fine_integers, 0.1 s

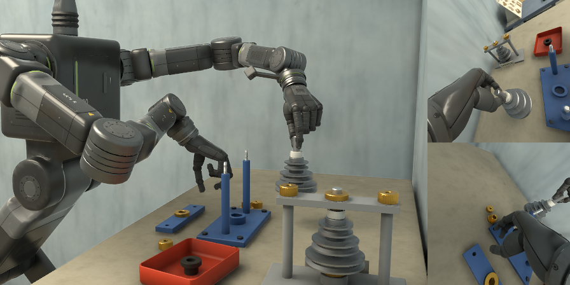R 370 83 875, 2 2 -100, 89 46 3, 30, tips 15 21 126, 23 75 128, 5 57 119, -10 40 64, -22 39 58. L 586 66 998, 4 -8 -100, -49 87 -9, 1, tips 17 -37 124, 16 -60 125, 7 -45 63, -10 -43 56, -22 -42 51. Base. Camera 781 -1010 1168, -34 93 -15, 94 35 -1
37033,8253,87483,16212,26810,413,3024,1450,2099,12618,2314,7539,12804,522,5706,11883,-995,4038,6449,-2154,3944,5835,58629,6605,99802,-7970,30132,-1410,110,1671,-3653,12406,1558,-6031,12489,666,-4496,6257,-988,-4264,5585,-2186,-4178,5078,0,0,0

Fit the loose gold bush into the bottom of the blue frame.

36984,8270,87516,16205,26804,415,6388,1511,-835,12425,1710,10358,12479,583,4334,8078,-996,4037,6462,-2128,3945,5859,58581,6601,100429,-7970,30122,-1444,0,2217,-7771,9920,2476,-2052,9993,662,-4498,6249,-999,-4280,5572,-2153,-4179,5067,1,-3,0
